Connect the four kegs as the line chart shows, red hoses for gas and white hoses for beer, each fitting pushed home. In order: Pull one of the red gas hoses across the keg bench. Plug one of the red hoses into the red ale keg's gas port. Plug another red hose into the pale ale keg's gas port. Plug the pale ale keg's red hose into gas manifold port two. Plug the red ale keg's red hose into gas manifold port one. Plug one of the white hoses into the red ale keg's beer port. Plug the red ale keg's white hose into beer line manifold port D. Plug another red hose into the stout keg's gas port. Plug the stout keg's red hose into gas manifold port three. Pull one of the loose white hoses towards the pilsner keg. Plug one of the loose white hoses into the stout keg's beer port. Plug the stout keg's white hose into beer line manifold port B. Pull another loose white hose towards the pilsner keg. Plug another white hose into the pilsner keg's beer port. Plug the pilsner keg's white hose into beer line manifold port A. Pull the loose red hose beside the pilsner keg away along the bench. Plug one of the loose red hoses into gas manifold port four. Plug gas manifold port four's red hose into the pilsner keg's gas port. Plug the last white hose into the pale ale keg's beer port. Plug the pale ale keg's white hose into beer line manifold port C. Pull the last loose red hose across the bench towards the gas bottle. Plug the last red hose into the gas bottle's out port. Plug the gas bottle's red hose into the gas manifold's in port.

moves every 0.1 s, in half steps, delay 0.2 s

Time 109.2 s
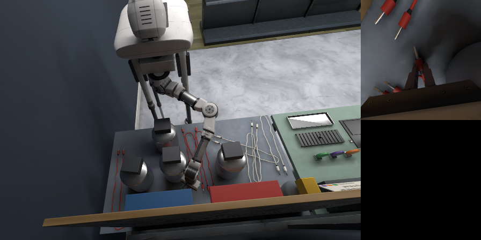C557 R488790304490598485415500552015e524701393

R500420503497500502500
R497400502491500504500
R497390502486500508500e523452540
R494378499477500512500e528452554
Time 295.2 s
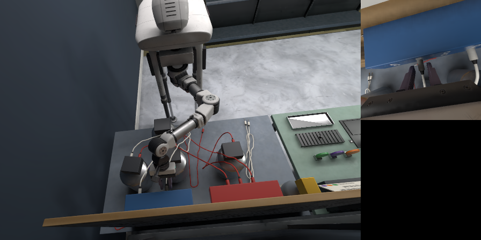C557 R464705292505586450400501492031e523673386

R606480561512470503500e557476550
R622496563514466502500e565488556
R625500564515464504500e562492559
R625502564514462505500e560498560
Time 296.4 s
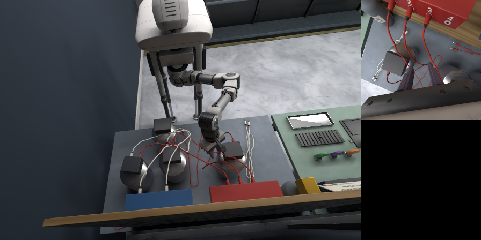C557 R530698329518596481427500431036e555670422

R620502563510464510500e523500558
R618500564507464510500e516482561
R618500564507464510500e512482556
R618500564506464511500e511494544
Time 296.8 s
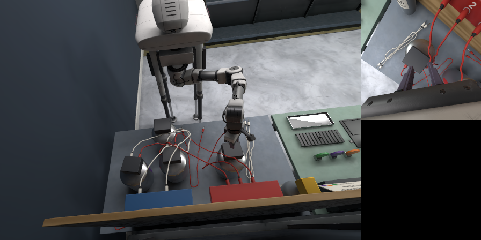C557 R555698342514599491447500415036e560669434

R617506562505466514500e512508533
R614522559504466512500e513518528
R606540555504468512500e512522526
R590572547504474509500
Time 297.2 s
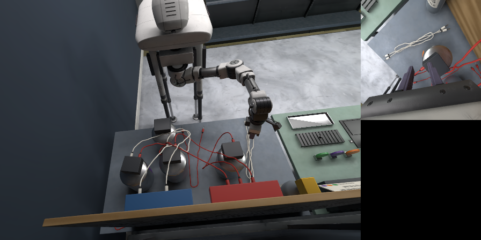C557 R579699355507600498469500405036e562670441

R569598536502480506500
R541622522500488503500
R520628510e517566522
R508622504e512556516
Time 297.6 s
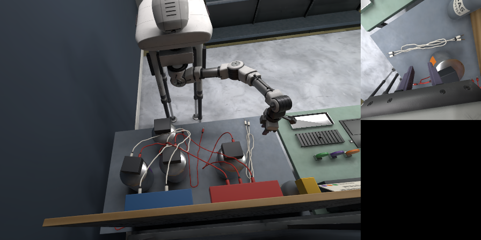C557 R596715363501600500487500401036e566680446

R504606502500500500500e506548515
R504580502
R501552502
R500524500
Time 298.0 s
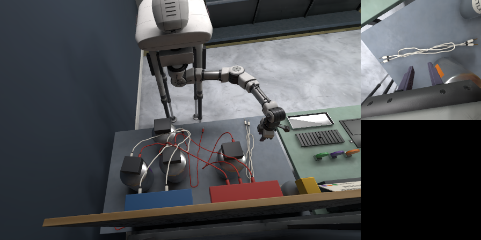C557 R597739364500600500488500401036e567690449

R500508500
hold
hold
hold
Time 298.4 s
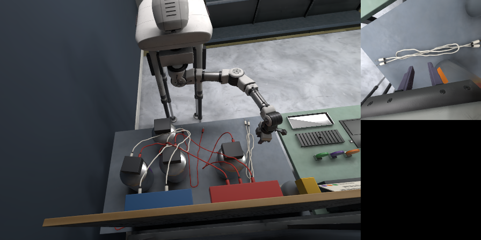C557 R598743364500600500488500401036e568692449

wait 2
B499502500
B497508500
B493517500
B489526500
B485533500
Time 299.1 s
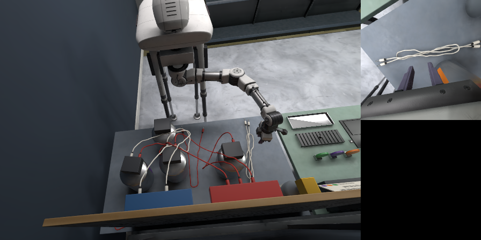C557 R600743365500600500488500401036e570692451

B483537500
B483539500
B483539500
B484537500
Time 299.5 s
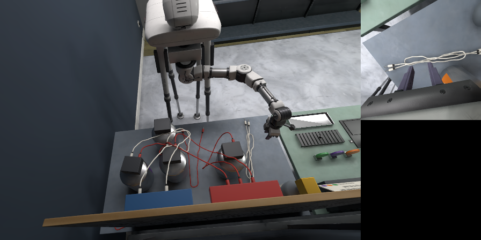C557 R614743373500600500488500401036e584692458

B486532500
B490524500
B493515500
B497506500
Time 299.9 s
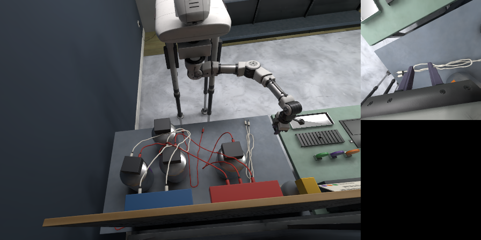C557 R627743380500600500488500401036e597692465

hold
hold
hold
hold
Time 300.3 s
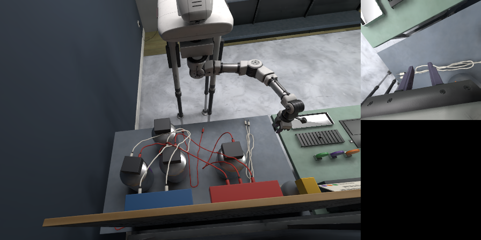C557 R628743381500600500488500401036e598692466

hold
hold
R493490488500510500500
R482478473500522497497
R471462454499538496500
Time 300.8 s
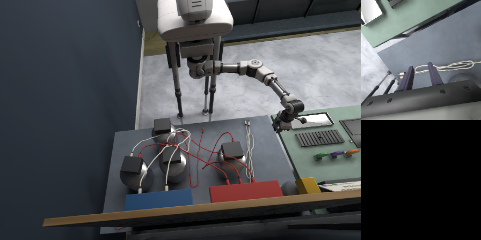C557 R629743381500600500487500401036e598692465

R464454442498548494500
R461448434498554494500
R458446431496556495497e484468449
R456444431496558495500
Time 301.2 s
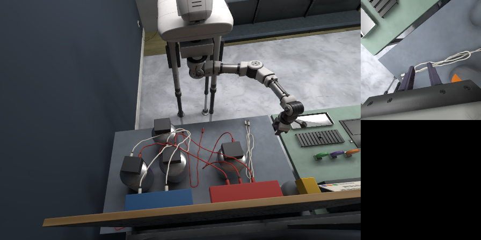C557 R622735371503600499460500408033e596688457

R456444431496558495500
R456444431496556495500
R457444430495556496496
R456444431495558496500e471472444
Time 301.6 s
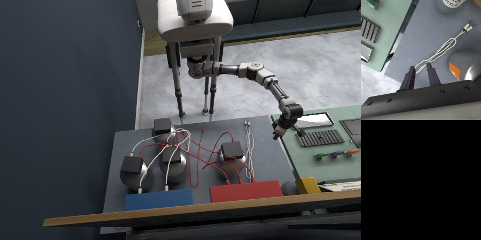C557 R614724357505600495427500431030e592682446

R456446431495558496500e467472442
R456452431493556498500e465476444
R454460429493556498496
R454480429493558498500
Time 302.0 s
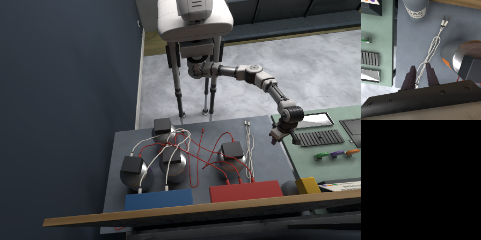C557 R604713343504599489406500466026e586677434

R455506434493556498500
R465556446494546499500
R474598462496532501500e501550484
R487626480498518501500e512562499
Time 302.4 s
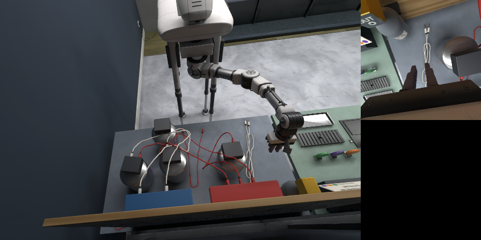C557 R594713329499599484400500508022e579679424

R494632492e517566512
R499634498e516570511
R499634498497502500500
R499630498
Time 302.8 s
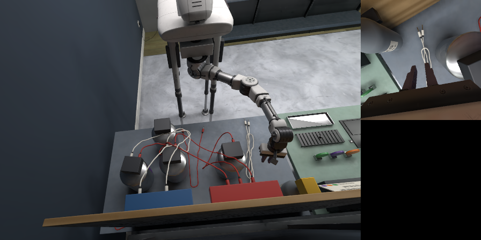C557 R593736326497599483401500516022e582692424

R499626498500502500500e498562504
R499614498e492552496
R498600497e489548496
R498574497e491536494
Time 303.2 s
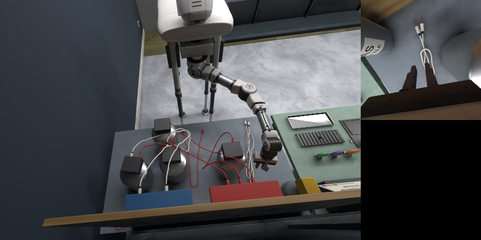C557 R592762325497599483401500517022e582705425

R500550497
R502522499
hold
hold
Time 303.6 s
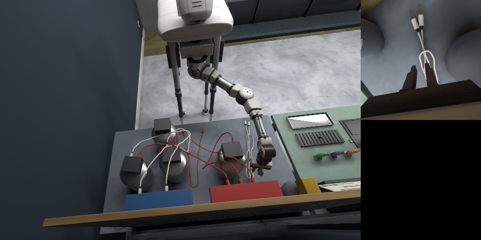C557 R592776325497599483401500517022e580711424

hold
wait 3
R502514496500502500500
R505530494500504500500
R506544491500506500500
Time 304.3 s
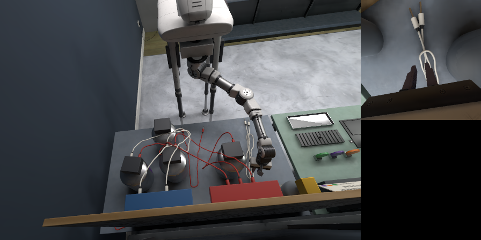C557 R592777325497598483402500518022e580711424

R506546491
R504542492500504500500
R501536492
R501530494
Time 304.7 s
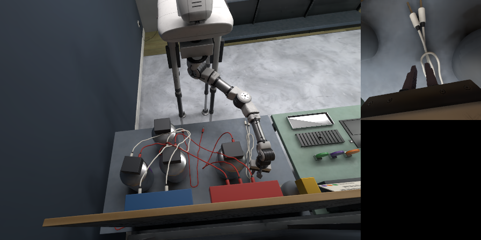C557 R593786323496598483402499521022e576716420

R499524496
R500514497
R500514497499498498478
hold
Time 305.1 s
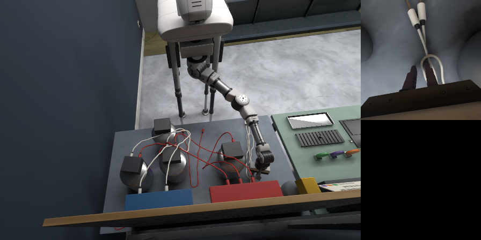C557 R593789322495598483402499521022e573718418

hold
R503514500500500497500
hold
hold
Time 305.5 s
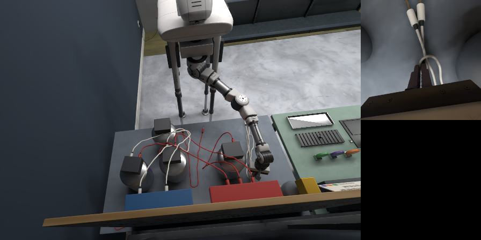C557 R593789322496598483402499521005e574718418

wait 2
R507492502498500497500
R508468504495500494500e527480522
R508428507492500493500e540462537
R503396510491500494500e544450542
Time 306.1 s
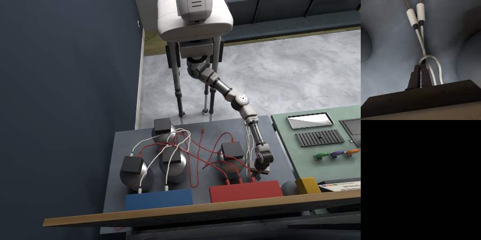C557 R594788322497598482402501521005e576716421

R505380514489500496500e544448545
R505378516489500496500e539446546
R506374521491500494500e534446545
R506372525490500493500e531442544
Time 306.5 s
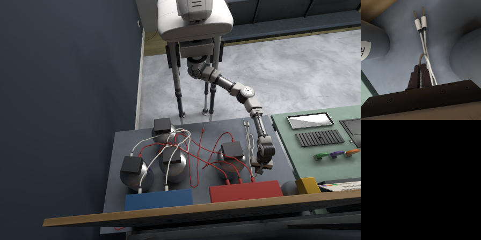C557 R595768324502597475402507521005e585706430

R510374530490500493500e529442548
R512374536491500494500e524438549
R513376540491500494500e521446552
R514380545491500494500e518446554
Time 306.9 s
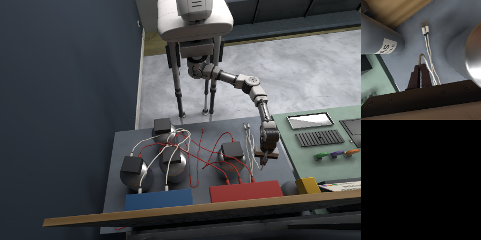C557 R596742330507595468403513520005e591694440

R513386548492500493500e514448552
R514390549492500493500e511452552
R514398549495500494500e506452545
R514404545495500494500e503454540
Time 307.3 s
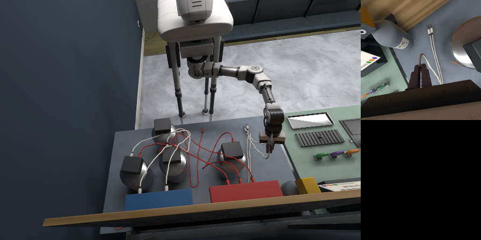C557 R599718339511592462404519519005e594684451

R510406533496500495500e498456527
R506410521495500496500e494458512
R503414508496500498500e489458498
R501414502496500498500e486456491
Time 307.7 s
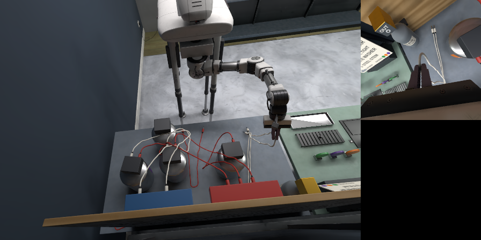C557 R601698347515590459405524518005e594675457

R500402500498500497500e481452484
R499388498496500495500e474444479
R500376500e466438475
R499372498496500498500e460434470
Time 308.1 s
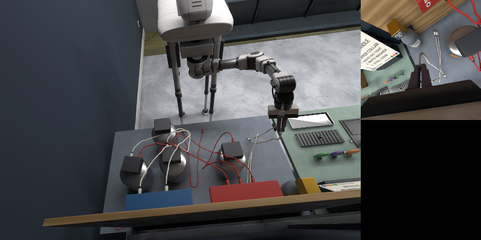C557 R601679348516589457405526518005e590665454

R500378500496500498500e457436470
R499394498e459454466
R502420499498500497500e470472463
R500448497
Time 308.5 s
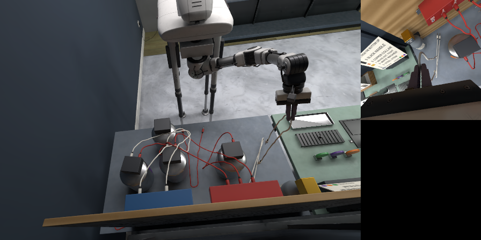C557 R601654348517587454405527517005e582653448

R502476499
hold
hold
hold
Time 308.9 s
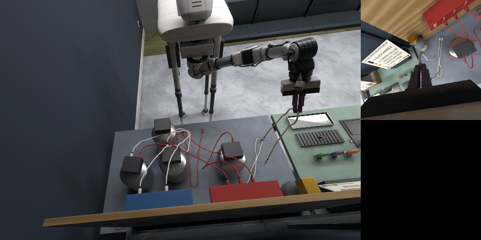C557 R601644348518587454406529517005e579650444

hold
hold
hold
hold
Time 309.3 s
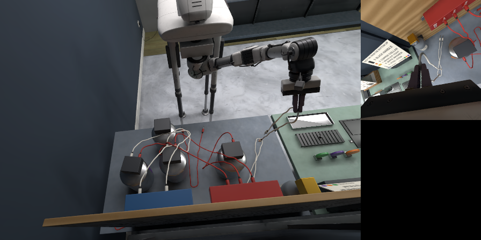C557 R601644348518587454406529517005e579650444

hold
hold
hold
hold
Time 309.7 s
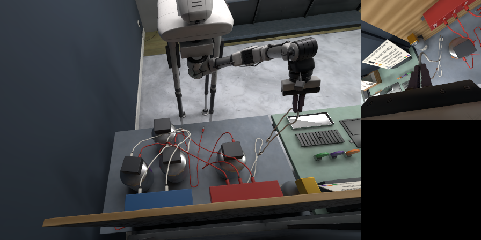C557 R601644348518587454406529517005e579650444

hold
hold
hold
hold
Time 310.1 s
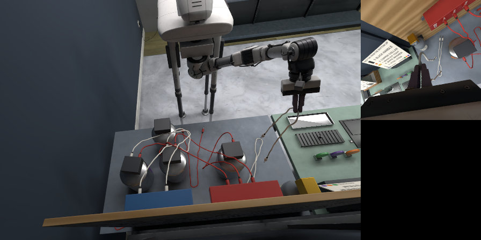C557 R601644348518587454406529517005e579650444

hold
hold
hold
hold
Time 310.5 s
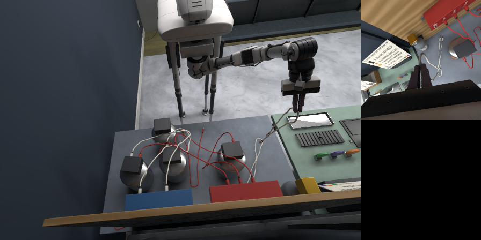C557 R601644348518587454406529517005e579650444

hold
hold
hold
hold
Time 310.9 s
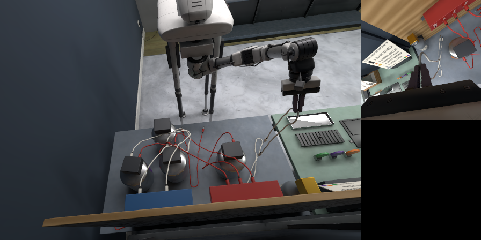C557 R601644348518587454406529517005e579650444

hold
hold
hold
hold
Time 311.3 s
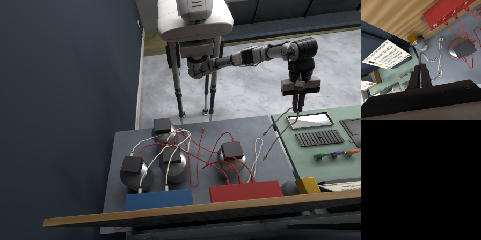C557 R601644348518587454406529517005e579650444

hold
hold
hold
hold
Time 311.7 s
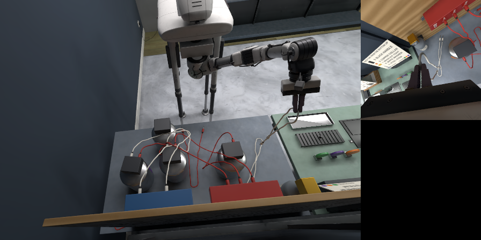C557 R601644348518587454406529517005e579650444

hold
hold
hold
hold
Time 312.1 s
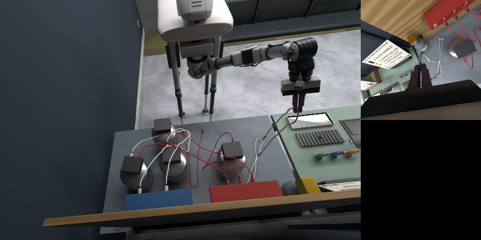C557 R601644348518587454406529517005e579650444

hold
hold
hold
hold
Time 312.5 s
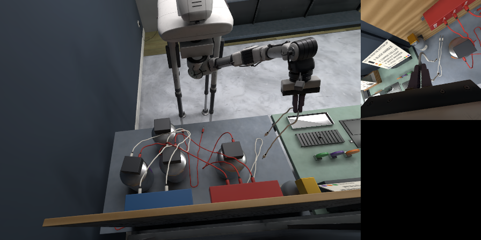C557 R601644348518587454406529517005e579650444

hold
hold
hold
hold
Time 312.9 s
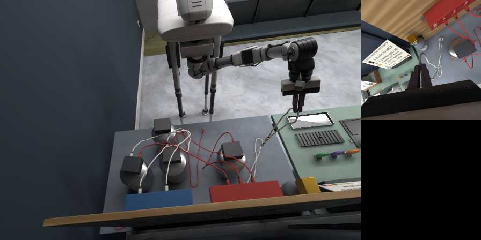C557 R601644348518587454406529517005e579650444

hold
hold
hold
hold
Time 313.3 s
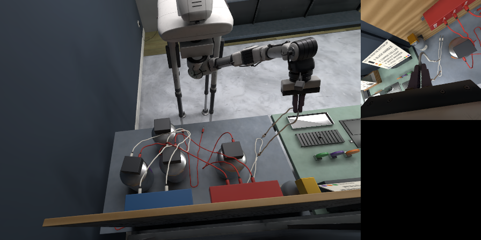C557 R601644348518587454406529517005e579650444

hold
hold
R476508521500508497500
R451514542501516494500
